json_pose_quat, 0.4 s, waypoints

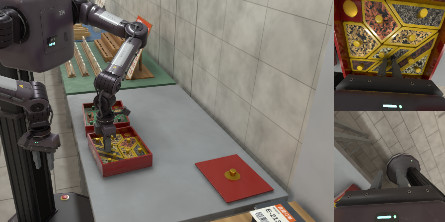R 245 -288 90, 0 0 -100, -98 -20 0, 36. L 356 -52 51, 0 0 -100, 70 -71 0, 14. Base. Camera 948 -1060 795, -29 85 -44, 94 34 4
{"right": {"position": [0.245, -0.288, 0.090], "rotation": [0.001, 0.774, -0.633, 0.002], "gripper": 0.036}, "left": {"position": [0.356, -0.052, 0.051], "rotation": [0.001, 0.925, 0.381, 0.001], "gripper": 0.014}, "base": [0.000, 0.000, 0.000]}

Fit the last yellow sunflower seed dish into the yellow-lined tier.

{"left": {"position": [0.355, -0.052, 0.051], "rotation": [0.001, 0.924, 0.381, 0.001], "gripper": 0.029}}
